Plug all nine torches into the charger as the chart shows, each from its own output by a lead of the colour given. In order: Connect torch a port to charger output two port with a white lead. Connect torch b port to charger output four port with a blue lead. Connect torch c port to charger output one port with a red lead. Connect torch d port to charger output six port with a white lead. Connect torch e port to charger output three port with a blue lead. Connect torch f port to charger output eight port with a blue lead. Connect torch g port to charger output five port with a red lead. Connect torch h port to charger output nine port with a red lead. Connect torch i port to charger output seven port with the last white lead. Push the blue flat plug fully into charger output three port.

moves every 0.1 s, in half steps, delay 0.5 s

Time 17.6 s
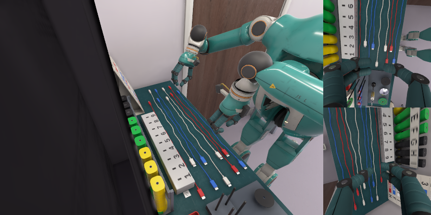C540 R517607424463587467416453471015t500483645i512516646m488516646e563593503 L549604343494600506592503540022t500520629i512481631m488481631e608560294

hold
hold
R495508509502500497500 L501510496
R488518521506500492500 L503522487
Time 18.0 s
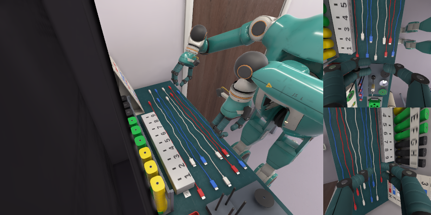C540 R517607424463587467416453471015t500483645i512516646m488516646e563593503 L551605341500600500593500538022t500520629i512481631m488481631e608559295

R483530538511500489500 L506538477
R478542551515502484500 L508552468
R470550561518502481500 L510566462500502500500
R467556568520502480500 L511572457
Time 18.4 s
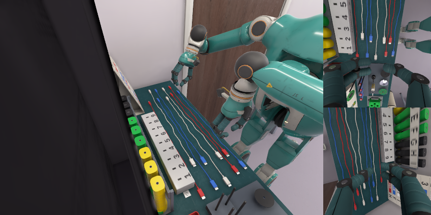C540 R517607425464587468416454470015t500483645i512516646m488516646e564593503 L551606340500600500593500538022t500520629i512481631m488481631e608560294

R466560572522502479500 L512574456500502500500
R466560572522502479500 L512574456
R469562562518502481500 L510576462
R474568553515500484500 L509576469
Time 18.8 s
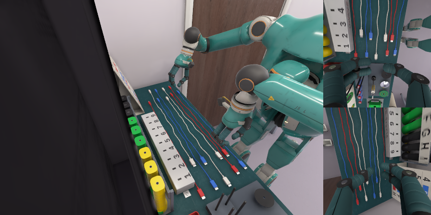C540 R513615434473593476412466468015t500483645i512516646m488516646e565591506 L552615335500600500593500538022t500520629i512481631m488481631e613566290

R483570538513500490500 L506574479
R490566523508500493500 L503566490
R494554511 L500550497
R498536503 L500532500
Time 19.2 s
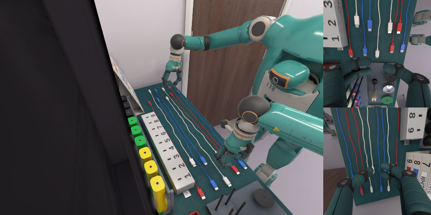C540 R506628450488599491407486465015t500483645i512516646m488516646e564589506 L555631325500600500593500536022t500520629i512481631m488481631e619574287

R501518498 L500514500
R501504498
L500500500500502500500
hold
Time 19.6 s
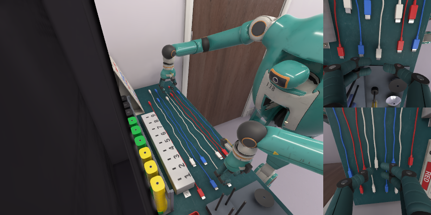C540 R503643458497600498407496464015t500483645i512516646m488516646e564592504 L556647321500600500593499536022t500520629i512481631m488481631e621581287

hold
R499516502 L503518505
R499532502500498500500 L507534508
R500532500 L506534505
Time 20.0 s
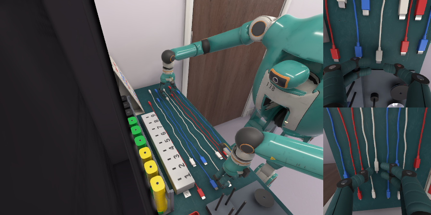C540 R503646458496600498407496464015t500483645i512516646m488516646e564593504 L556649321500600500593500536022t500520629i512481631m488481631e622582288

R500522500 L500522500
R500516500 L500518500
R500510500t500504500i500496500m500496500 L500514500t500495500i500504500m500504500
R500508500t500505500i500495500m500495500 L500508500i500505500m500505500
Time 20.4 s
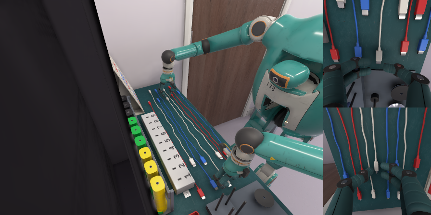C540 R503649458496600498407496464015t500483645i512516646m488516646e565594504 L557652322500600500593500536022t500520629i512481631m488481631e622584288

L500506500t500495500i500505500m500505500
Rt500505500i500495500m500495500 Lt500497500i500505500m500505500
Rt500501500i500498500m500495500 Lt500502500i500501500m500505500
Rt500512495i500491496m500491496 Lm500502500
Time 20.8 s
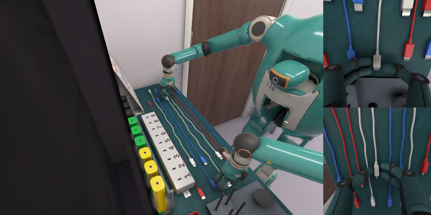C540 R503653458496600498407496463015t500483645i512516646m488516646e565595503 L557657322500600500593500536022t500520629i512481631m488481631e622586289

Rt500524488i500482492m500483492 Lt500498499i500503499m500502499
Rt500532481i500476487m500477487 Lt500493497i500505498m500503498
Ri500477488 Lt500490495i500507496m500505497
R497504500 L498500499
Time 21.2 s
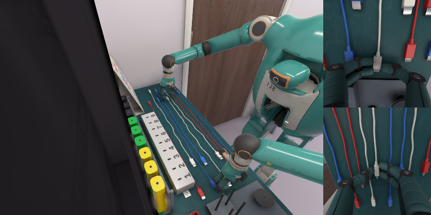C540 R503653458497600498407496463008t500486646i512511647m488511647e565595503 L557658322500600500593500536012t500515629i512486631m488486631e622586289

R498494499 L498494499t500492496i500508497m500507497
R498478496499500502500 L498486499e497486495
R498456486495502503500 L499474502
R499444472489502504500 L502464501
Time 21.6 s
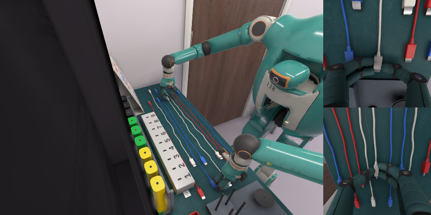C540 R503653458497600498407496463004t500488645i512510646m488509646e565595503 L557658322500600500593500536011t500515628i512486630m488488630e622586289

R501442450481502505500 L501456498
R500446432473504505500 L500454500
R499452420469504507500 L502456501503500502500
R498456412467504507500 L502458501506498505500
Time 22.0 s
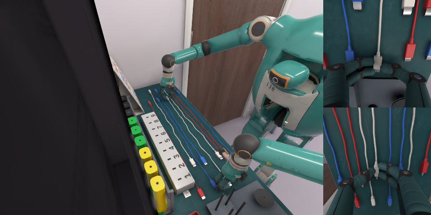C540 R503648456495600496407494464004t500488645i512510646m488509646e565594504 L557655323500600500594500535010t500515629i512487630m488489630e622584288

R499456410465506508500 L501460498509496507500
R498458412465506508500 L501464498513496510500
R498458412465504508500 L503464500514496511500
R499458410465504508500 L506466499516496512500
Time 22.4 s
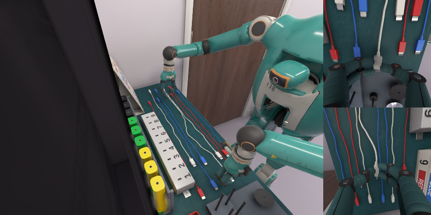C540 R503638444491598482407486468004t500488645i512510646m488509646e564595502 L557647323500600500593500536010t500515629i512487630m488489630e622580286

R499458410465504508500 L504466498516496512500
R499460410465506508500e503538454 L503466500516496512500
R499462410465506506500 L503466500516494512500
R499462408466506504500 L503466500517494514500
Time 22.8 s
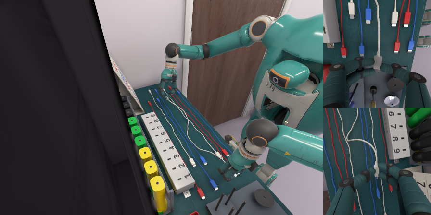C540 R502628424484589458407472477004t500488644i512510646m488509646e563601496 L557638322493599508592504538010t500515629i512487630m488489630e627578282

R499466408470506499500 L504466498517496514500
R500472406472506493500 L504466498516496512500
R500474403473508492500 L503466500516496512500
R501474402473508489500 L503466500514494514500e534494486
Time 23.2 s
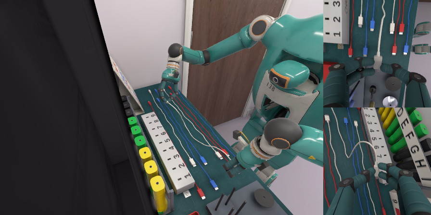C540 R501618403476574437408462489004t500488644i512510646m488509646e563608486 L558630323483597519590508542010t500515629i512487630m488489630e635577277

R500474403474508487500 L504468498514494514500e534494486
R500476403474508487500 L505468494516496512500
R500478403474508487500 L508476486516496512500
R500474403473508489500 L510480477514496511500
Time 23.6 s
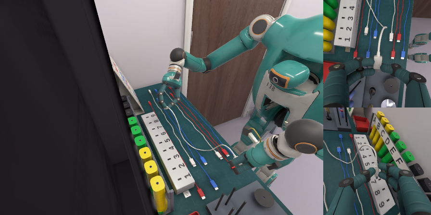C540 R500610382474559423407462502004t500488644i512510646m488509646e561613472 L558622323473591530588511547010t500515629i512487630m488489630e642577274

R500476403475508490500 L515488468513496510500i500508496m500505498
R500478403476508489500 L518494461511496511500
R497480404473510489500 L519496456511496511500
R494486404473510492500 L517496455513496510500
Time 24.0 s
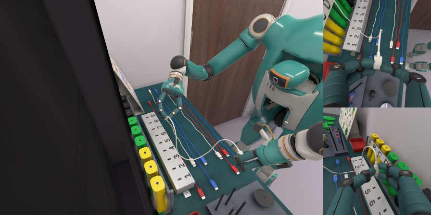C540 R500605360474545414405473515004t500488644i512510646m488509646e560615455 L559615322462584539585514552010t500515629i512487630m488489630e650576271

R487500406472510493500 L519496454513496510500
R480512408471510495500 L519496456511498509500
R476518415471508498500 L518498458509498507500
R475520425476508499500 L514498463508496509500
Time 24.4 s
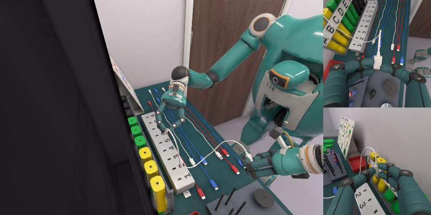C540 R499599338472530409404485524004t500488644i512510646m488509646e562615437 L562612315454577545582516556010t500515629i512487630m488488630e661577269

R480520448483508499500 L511498473507498508500
R488514467489506501500 L508498483505498504500
R491506485494504501500
hold
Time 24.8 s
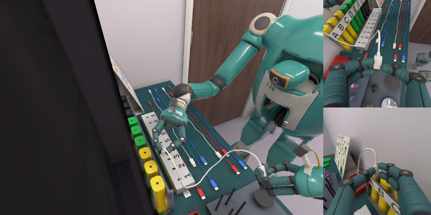C540 R496599317467511406406496533004t500488644i512510646m488509646e565612422 L566611305448569551579516559010t500515629i512487630m488489630e671578268

L500500500
hold
hold
hold
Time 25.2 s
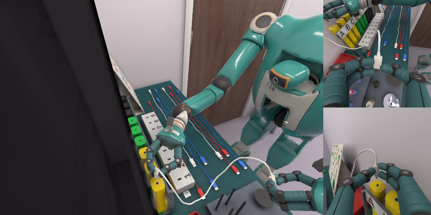C540 R492602306463500407407500537004t500488644i512510646m488509646e565607414 L568610300444565552577517561010t500515629i512487630m488489630e674579269

hold
hold
hold
R502510504
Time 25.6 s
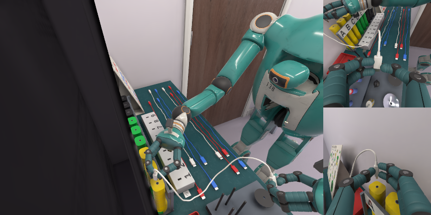C540 R492602306462500407407500538004t500488644i512510646m488509646e565607414 L568610300444565552577517561010t500515629i512487630m488489630e675579269

R504518508502500501500
R504522508
R503520505503500500500
R502516501
R498508496
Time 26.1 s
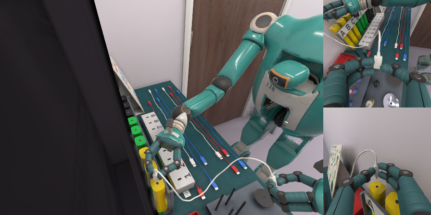C540 R492602306462500407407500538004t500488644i512510646m488509646e566608414 L568610300444565552577517561010t500515629i512487630m488489630e675579269

R498504493
R498504493
R498508499
R500514503
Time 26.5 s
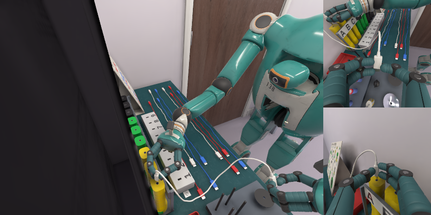C540 R493607308462502407407499538004t500488644i512510646m488509646e567609415 L568610300444565552577517561010t500515629i512487630m488489630e675579269

R499520502
R500522500
R500520500
hold
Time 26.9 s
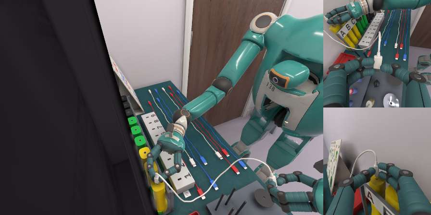C540 R492608307462501407407499538004t500488644i512510646m488509646e567608414 L568610300444565552577517561010t500515629i512487630m488489630e675579269

hold
hold
R499510502t500516493i500488495m500488495
R500506500t500499500i500499500m500499500 Li500509495m500505498
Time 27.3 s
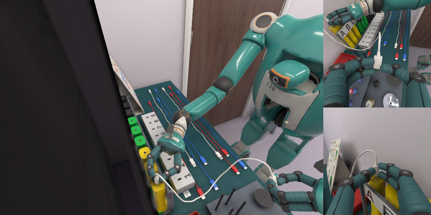C540 R493609307462500407407499538004t500488644i512510646m488509646e567608414 L568610300444565552577517561010t500515629i512487630m488489630e674579269

R500502500t500499500i500501500m500501500
R500500500t500498500i500502500m500502500
R500496497501500498500
R499494494504500498500
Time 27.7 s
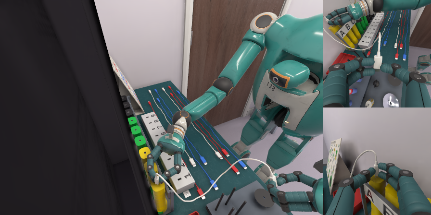C540 R493609307462501407407499538004t500488645i512510646m488510646e567608414 L568611300445565552577517561010t500515629i512487630m488489630e674579269

R499490492505500497500
R498490493505500497500t500503500i500496500m500496500
R500494497504500498500t500504500i500495500m500495500 L500502500
R501500498t500499500m500499500
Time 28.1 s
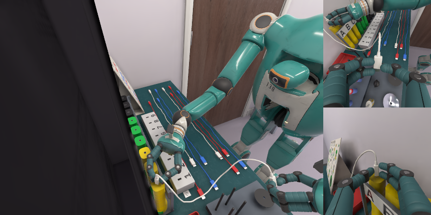C540 R493609307462502407407499538010t500485645i512512647m488512647e567609414 L568610300444565552577517561010t500515629i512487630m488489630e674579269

Rt500501500i500499500m500498499
Rt500512495i500492496m500490495
Rt500524488i500484492m500481491
Rt500530482i500478488m500475487
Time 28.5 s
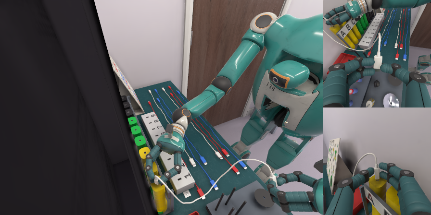C540 R492607306462506408407500538007t500486645i512510647m488511647e565607414 L568610300444565552577517561010t500515629i512487630m488489630e674579269

Ri500478488
hold
Rt500527484
R502504501
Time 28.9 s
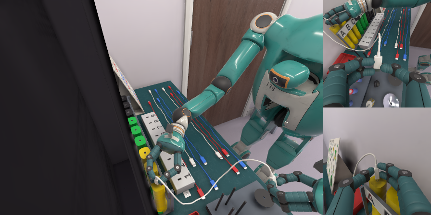C540 R492607305462506408407500538004t500488645i512508646m488510647e565607414 L568610300444565552577517561010t500515629i512487630m488489630e674579269

hold
hold
hold
R502504501494500501500
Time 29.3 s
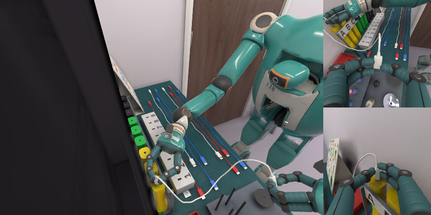C540 R492607305462506408407500538003t500489644i512508646m488510646e565607414 L568611300444565552577517561010t500515629i512487630m488489630e674579269

R500506503488500503500
R500514503490500503500
R502520501
R500524500
R500528500
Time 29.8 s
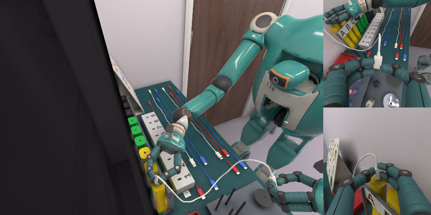C540 R492607305462505408407500538003t500489644i512508646m488510647e566607414 L568611300444565552577517561010t500515629i512487630m488489630e674579269

R499528502
R499518502
R499508502
R500500500e491502511
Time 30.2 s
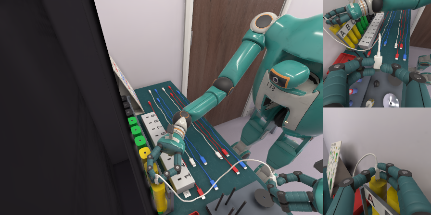C540 R493608306462499407407500538003t500489644i512508646m488510646e567607412 L568610300444565552577517561010t500515629i512487630m488489630e674579269

R500498500
hold
hold
hold
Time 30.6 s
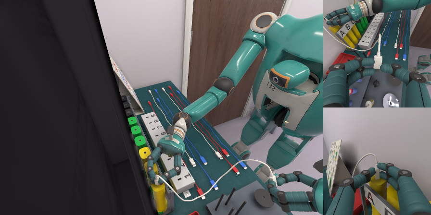C540 R493609306462499407407500538003t500489644i512508646m488510646e567608412 L568611300445565552577517561010t500515629i512487630m488489630e674579269

hold
R500498500498500499500
R500500500t500524486i500480490m500478489
R500504500t500513493i500491495m500489494
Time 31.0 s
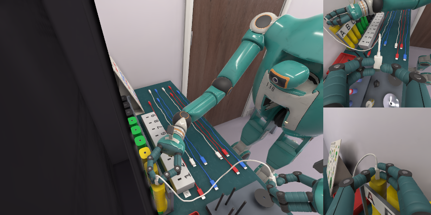C540 R492609306462500407407500538003t500489644i512508646m488510646e566608414 L568611300444565552577517561010t500515629i512487630m488489630e674579269

Rt500499500i500503500m500501499
Rt500494501i500508500m500506500
Rt500494502i500508501
Rt500494502i500507501m500505501
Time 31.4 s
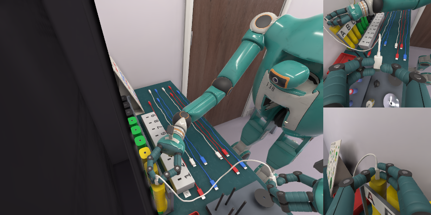C540 R492609306462499407407501538003t500489644i512508646m488510646e566608414 L568610300444565552577517561010t500515629i512487630m488489630e675579269

R502504507t500498500i500503500m500504500 L498502503
R507504521i500501500m500503500 L494502508502498501500
R514502537503496502500i500499500 L485502516505496504500
R522498553505492509500 L479504524508494506500
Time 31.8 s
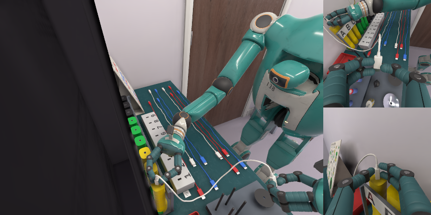C540 R493609306462499407407501538014t500483645i512515646m488515646e567608413 L568610300444565552577517561010t500515629i512487630m488489630e674579269

R525490558509484517500t500493500i500507500m500509500 L474504530509492507500
R527482557515476527500m500507500 L470506535511490509500
R529478551520468536500m500505500 L468506538511490509500
R527476547523464541500m500501500 L466508540511490509500e484522508
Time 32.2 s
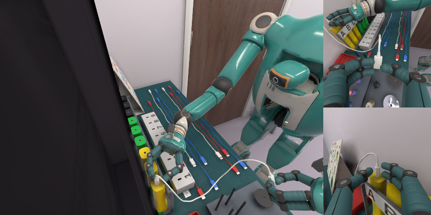C540 R494609310463500407407500537018t500482645i512517646m488518647e567611418 L566611302443563553576517563010t500515629i512487630m488489630e674580269

R527474544524462544500 L466506537511488509500
R526474541524460544500 L466508537513488510500
R526470541525460545500 L468506538513490510500
R526472541527462544500 L468508538511490509500
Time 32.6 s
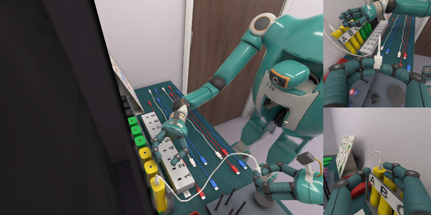C540 R501606322478506403405478520030t500476645i512523647m488525647e563615433 L560612309436555553571516569010t500515629i512487630m488489630e671586271

R525474543527462544500 L466506540511490509500
R526474541524462544500 L466506540511490509500
R525480540523464546500 L466506537511488509500
R523488541520468549500 L468508538513488510500
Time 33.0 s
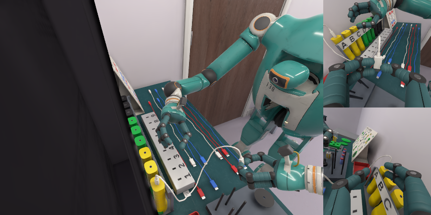C540 R507601331502521402416447486032t500475645i512524647m488525647e554608442 L552613318428546552563514576010t500515629i512487630m488489630e667592274

R522496543516470551500 L468506538513490510500
R523502546514472554500 L466506540511490509500
R523506546512474555500 L466506540511490509500
R523510546512474555500 L468508538511488509500
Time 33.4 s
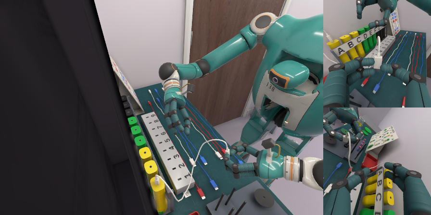C540 R514596342518546413451427452032t500475645i512524647m488525647e545598447 L543614327420535549555511583010t500515629i512487630m488489630e662598278

R524510544512472555500 L468508538511488509500
R521508544511474554500 L466506540511490509500
R521510542511474554500 L466506540513490510500
R520512539510474551500 L466506540513488510500
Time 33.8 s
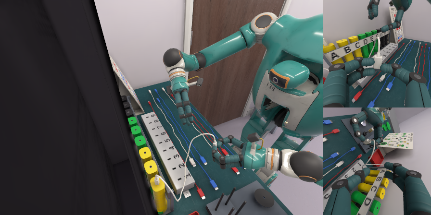C540 R518596351513560421489422439032t500475645i512524647m488525647e543593456 L537615335415526546549507587010t500515629i512487630m488489630e657608286

R519516528511478544500 L468508538511488509500
R513518510508484535500 L471506533509490507500
R504522495506490522500 L477506525508492506500
R498520486501494511500 L484504518505494504500
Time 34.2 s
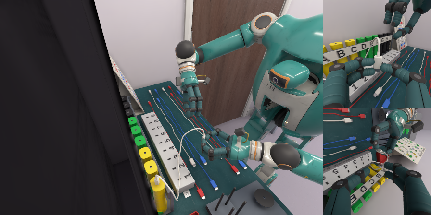C540 R524599362499571429540435435032t500475645i512524647m488525647e543591466 L528616345409515540540501592010t500515629i512487630m488489630e652620300

R498514486 L491500511503498502500
L496500505
hold
hold
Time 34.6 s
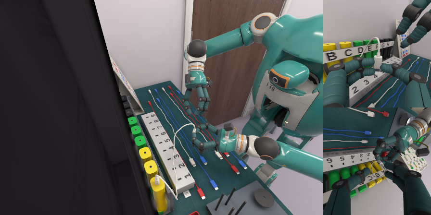C540 R525603364490573433559450437032t500475645i512524647m488525647e543590470 L523617351406508534534497594010t500515629i512487630m488489630e648627315

R500500500
hold
hold
R498498499
hold
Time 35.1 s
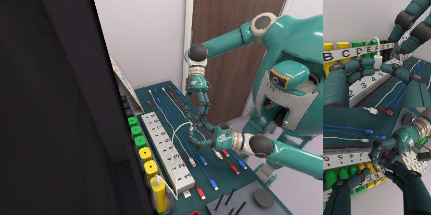C540 R525604362489573433561451437032t500475645i512524647m488525647e544591469 L522617352406507534533496594010t500515629i512487630m488489630e647628317

hold
Lm500504499
hold
R498502496502500501500
R495508491
R491510485500502503500
R492510484500502503500
